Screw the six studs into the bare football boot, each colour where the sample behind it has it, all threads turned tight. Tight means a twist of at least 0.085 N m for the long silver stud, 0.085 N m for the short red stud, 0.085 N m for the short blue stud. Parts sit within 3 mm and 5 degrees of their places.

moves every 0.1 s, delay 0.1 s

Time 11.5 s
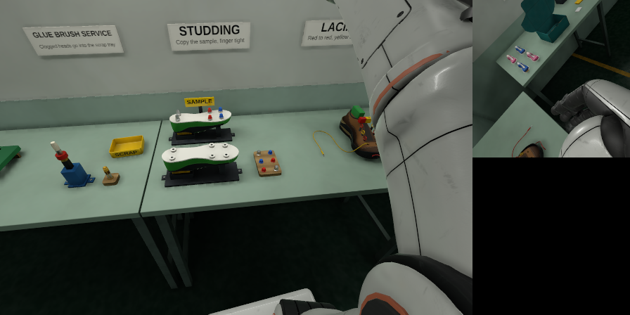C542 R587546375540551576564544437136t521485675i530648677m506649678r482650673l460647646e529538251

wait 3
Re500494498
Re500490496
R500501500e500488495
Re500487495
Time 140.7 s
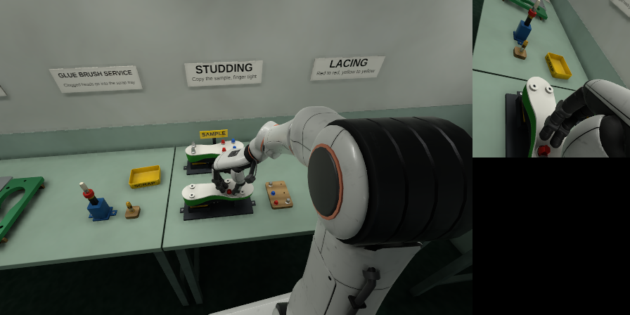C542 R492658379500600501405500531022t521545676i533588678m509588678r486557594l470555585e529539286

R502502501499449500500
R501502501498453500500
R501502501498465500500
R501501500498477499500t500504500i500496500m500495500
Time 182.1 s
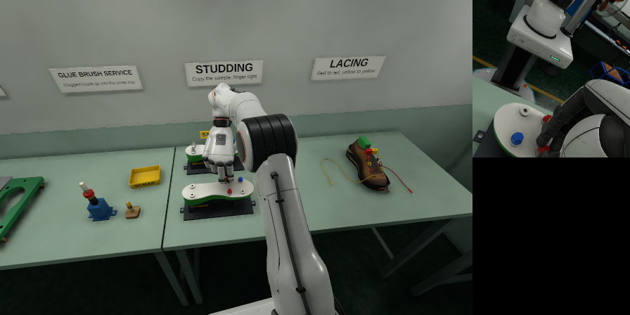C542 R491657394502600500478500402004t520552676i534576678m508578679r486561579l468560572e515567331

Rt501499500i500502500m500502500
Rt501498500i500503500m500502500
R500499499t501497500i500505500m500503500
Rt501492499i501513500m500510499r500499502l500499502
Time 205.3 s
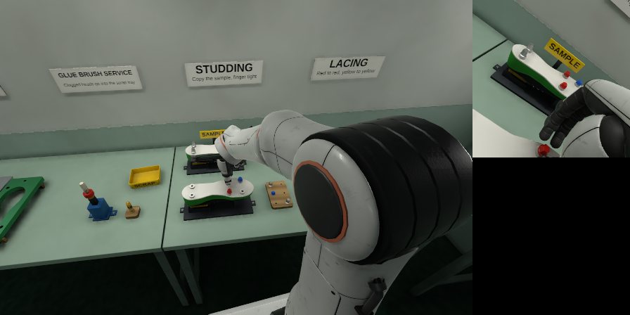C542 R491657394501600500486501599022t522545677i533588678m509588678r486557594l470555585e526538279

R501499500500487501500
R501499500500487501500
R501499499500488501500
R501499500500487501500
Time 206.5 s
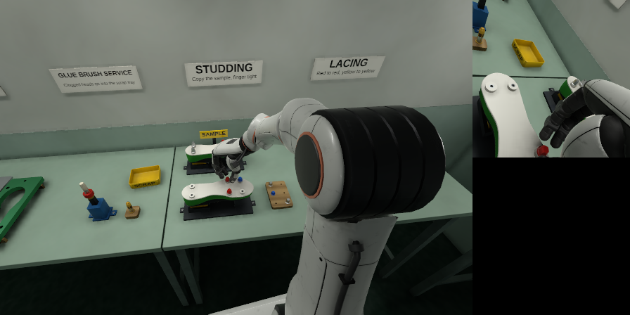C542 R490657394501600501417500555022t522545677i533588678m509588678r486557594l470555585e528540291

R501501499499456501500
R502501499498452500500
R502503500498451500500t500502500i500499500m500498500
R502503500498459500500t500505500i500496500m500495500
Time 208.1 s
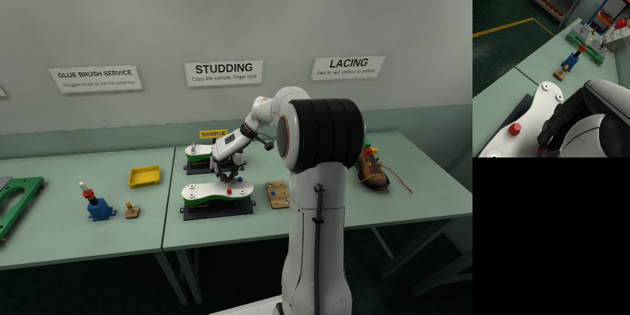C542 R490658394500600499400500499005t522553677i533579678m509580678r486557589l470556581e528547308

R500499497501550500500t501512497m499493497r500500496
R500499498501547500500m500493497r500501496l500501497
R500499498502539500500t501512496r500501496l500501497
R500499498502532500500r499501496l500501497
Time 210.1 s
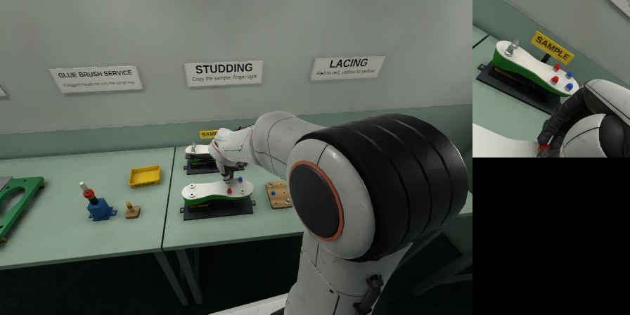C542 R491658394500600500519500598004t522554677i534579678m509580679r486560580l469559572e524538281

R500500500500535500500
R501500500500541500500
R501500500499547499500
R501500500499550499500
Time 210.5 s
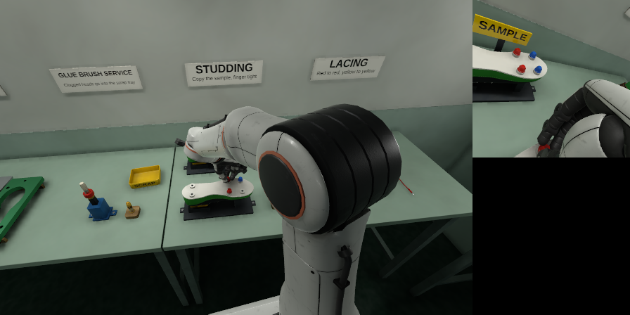C542 R491658394500600501572500570003t522554677i533579677m508579678r485561579l469559572e516541290

R501500500499551500500
R501500500499552500500
R501500500498553500500
R501500500498554500500
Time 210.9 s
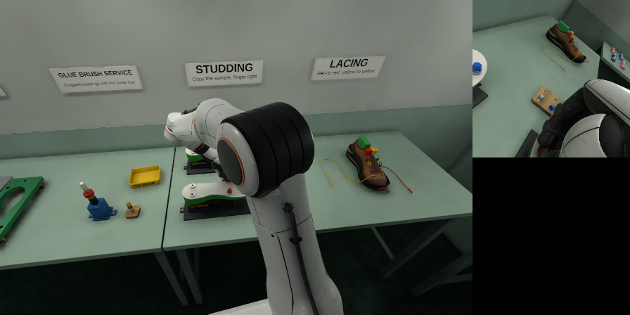C542 R491658394501600501600499499003t522553677i533578677m508578678r485561579l469559572e506551308

R502500500499554501500
R502501500500554501500
R502501499500555501500
R502501499499554502500
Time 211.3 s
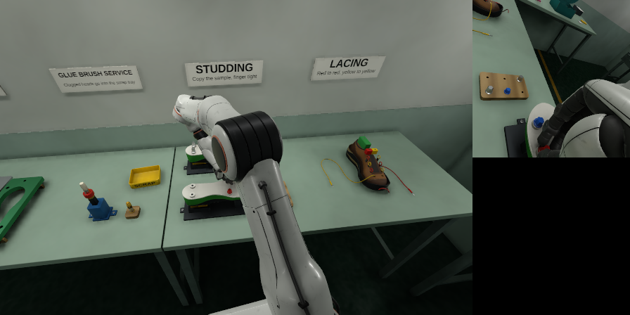C542 R491658394502600501568500426003t522553677i533578677m508578678r485561579l469559572e504564324

R502501500499553502500
R502501500500552502500
R502501499501549502500i500498500m500494497r500501500
R502500499501540503500t500505499i500499500m500497499
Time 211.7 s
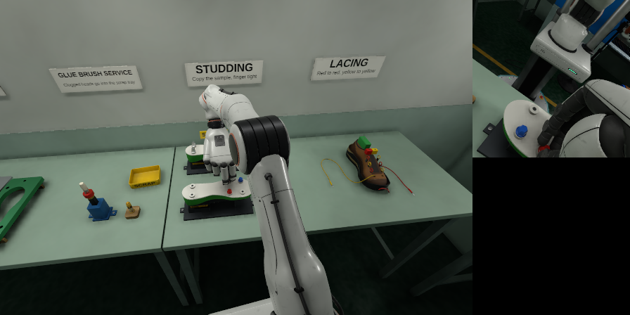C542 R491658394502600500497500400004t522553677i533578677m508578678r485561579l469559572e512568331

R502500499500530503500t500500499i500501500m500501500r500500499
R501500499500518502500t500499500m500501500r500499500
Rt501498500i500502500m500502500
R500500499t501498500i500503500m500502500
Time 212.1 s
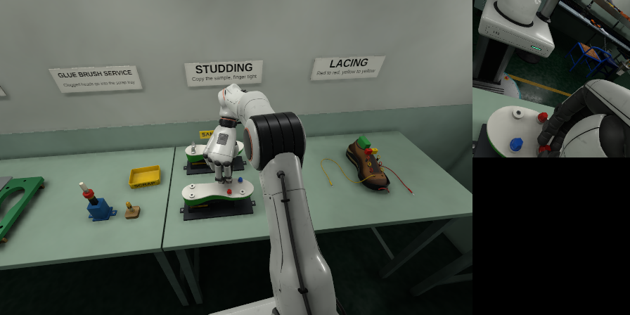C542 R491658394501600499468500405006t521551677i533579677m508580678r486560579l469559572e516566331

Rt501496500i500505500m500504500
Rt500492500i500511501m500508500r500498506l501498505
Rt500494500r500498505l500498504
Rt500497500i500504501m501504500r500498510l501498508
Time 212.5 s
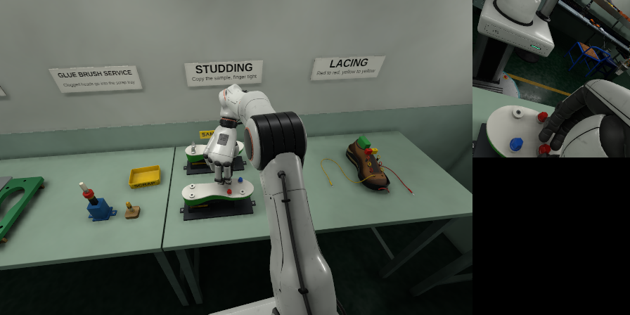C542 R491658394500600499468500405022t521544677i534589678m508587678r486558584l469557576e517566330

Ri500499500r500499507l501499504
R500499500r500500506
Rr500500503l501500502
Rr500500503l500500502
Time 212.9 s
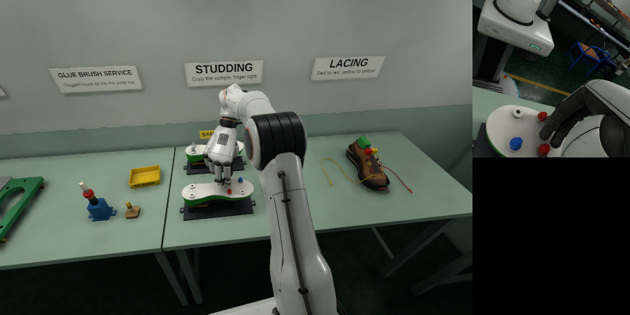C542 R490658394500600500468500405023t522544677i534588678m509588678r486557591l469556580e516566331

Rl500500502
R501499499500497500500l500500503
R501498499500488500500
R501497499500476500500
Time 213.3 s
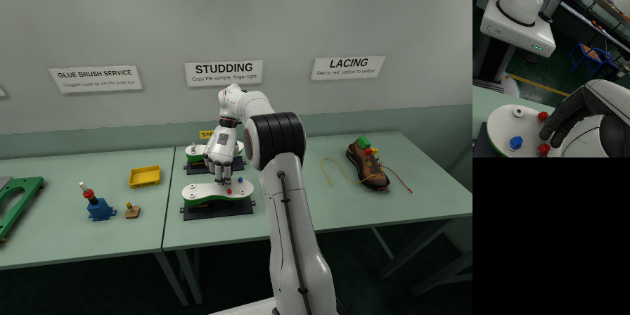C542 R491657394500600500476500403023t522544677i534588678m509588678r486557594l469556584e515567331

R500498498500463500500l501499501
R500498498500454499500
R499498498500449499500
R500499498500447499500
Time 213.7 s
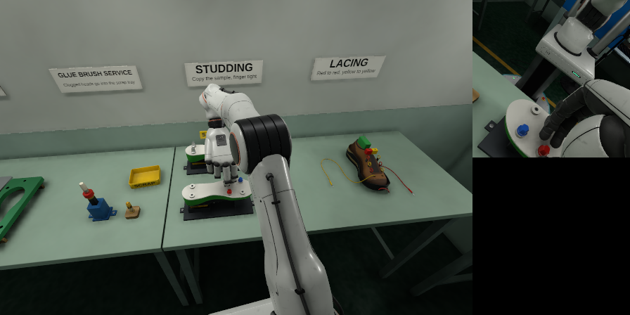C542 R491657394499600500538501408023t522544677i534588678m509588678r486557594l470555585e508567328

R500500499500446498500
R500499499500447498500
R500498499500447498500
R500498498500446499500
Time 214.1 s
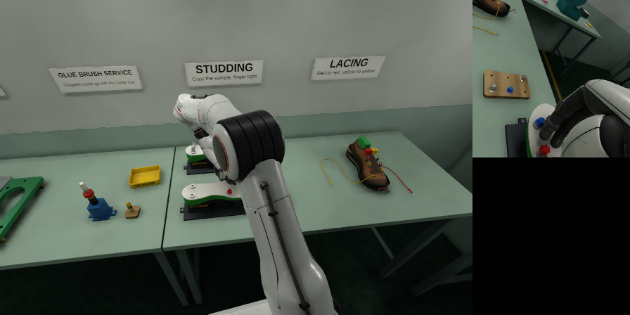C542 R491657394499600499593500464022t522544677i534588678m509588678r486557594l470555585e504557316

R500498498501445499500
R501499498501445500500
R501498498501448500500
R501498498501449500500
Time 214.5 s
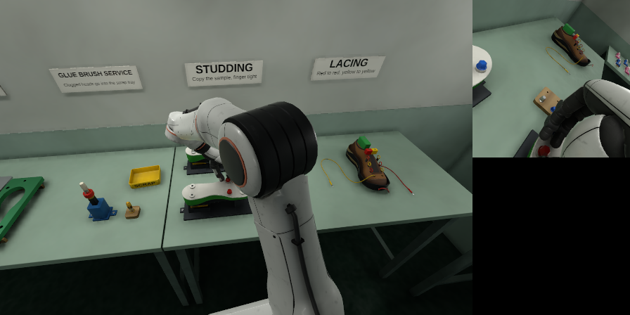C542 R491657394500600499590500543022t522544677i534588678m509588678r486557594l470555585e511545298

R501499498501450500500
R501499498501451501500
R501499498501456501500
R501498498501464501500
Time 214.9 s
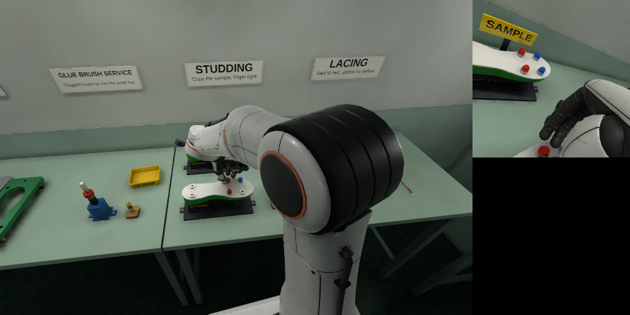C542 R491657394501600499540501592022t522544677i534588678m509588678r486557594l470555585e521539284

R501499498501468501500
R501498499501473501500
R501499499501478501500
R501499499501482501500
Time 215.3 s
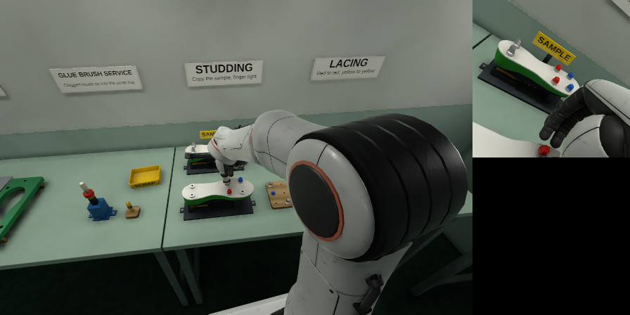C542 R490657394501600499499501600022t522544677i534588678m509588678r486557594l470555585e526538279

R502499499501484501500
R501498500500486501500
R501499500500488501500
R501499500500488501500
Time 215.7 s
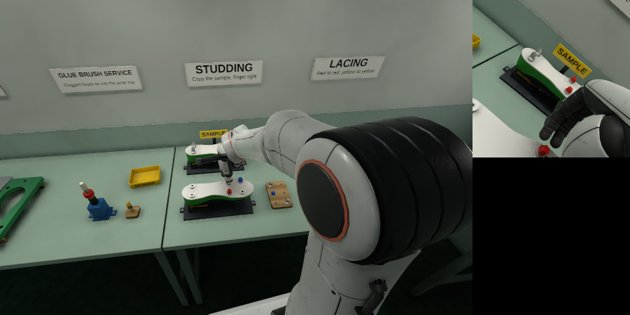C542 R491657394501600500477501597022t522544677i534588678m509588678r486557594l470555585e527538279

R501499499500488501500
R501499499500487500500
R501500500500486500500
R501500500500485501500
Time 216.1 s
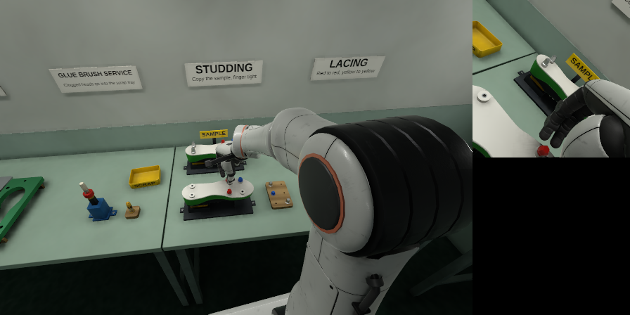C542 R491657394501600500458501591022t522544677i534588678m509588678r486557594l470555585e527538281

R501500499500482501500
R501499499500480500500
R501499500500477500500
R501499500499473501500
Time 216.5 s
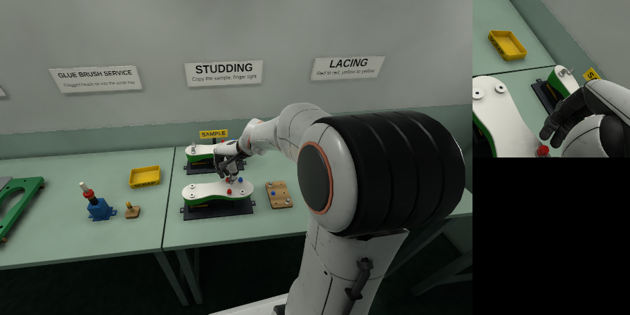C542 R490657394501600500433501574022t522544677i534588678m509588678r486557594l470555585e528539285

R501499500499470501500
R501500500499464500500
R501501500499457500500
R502502501499452501500
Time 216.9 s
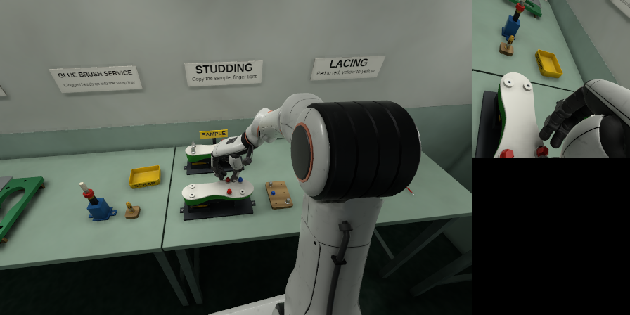C542 R490657394501600501404501528022t522544677i534588678m509588678r486557594l470555585e528543299

R501503501499451500500
R501504501498457500500
R501504500498468499500t500502500m500498500
R501502499498482499500t500506500i500495500m500494500
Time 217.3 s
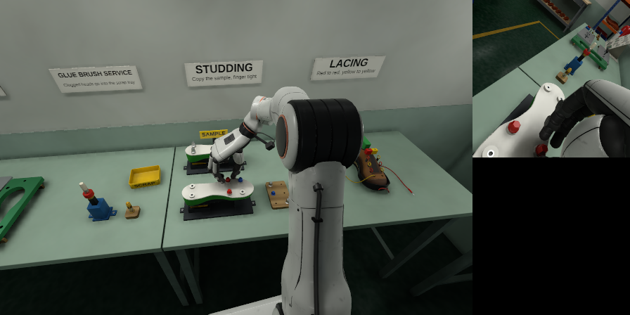C542 R490658395500600501406500467022t522545677i534588678m509588678r486557594l470555585e527552316

Rt500506500
R501500499t500506500i500495500m500494500
Rt500506500i500495500m500494500
Rt500501499i500495500m500494499
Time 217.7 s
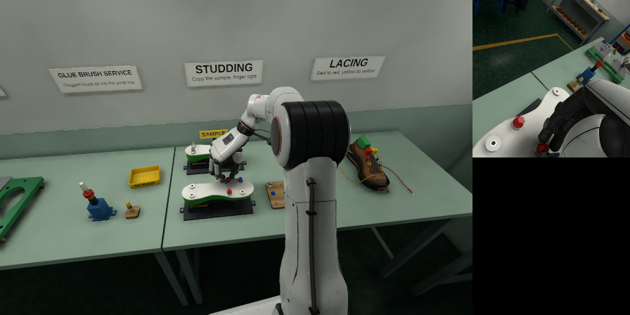C542 R490658395500600500408500461009t522551677i534583678m509580679r486557594l470555585e526554318

Ri500500499m500494499
Rt500509497i499496498m500497498l500500499
Rt501520494i498492497m499494497r500501496l500501497
Rt502526491i498487496m499492495r500500496l501501496
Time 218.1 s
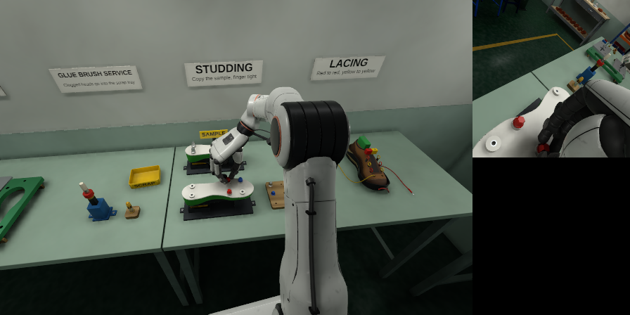C542 R490658395500600500408500462004t521553676i534582678m509574677r486557593l470555584e526554318

Rt503524492r500500496l501501496
Rt504525491i497485495m500493496r500500496l501501496
Rt504526490i496484494r500500496
Rm500496498r500501496l501501497
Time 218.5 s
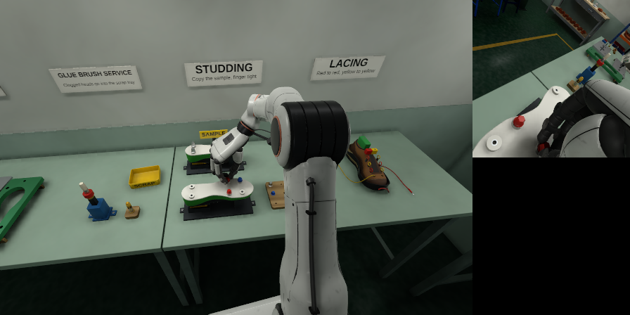C542 R490658395500600500408500462000t521556676i535582678m509570674r486557587l470557578e526554318

Rr500501496l500501497
hold
R500500498500506500500m500497499r500501496l500501497
R500500498500517500500
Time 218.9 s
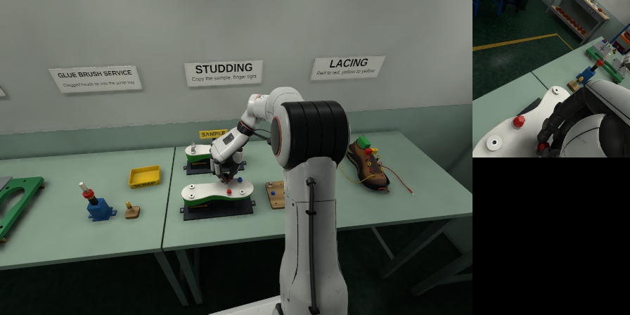C542 R491658395500600500406500465000t521556676i535582678m509570674r486558583l469558575e526553317

R500500498500531500500i496483493r499501497l500501497
R500501497501543500500
R500501497501549500500t505525491r499502498
R500501497501548500500
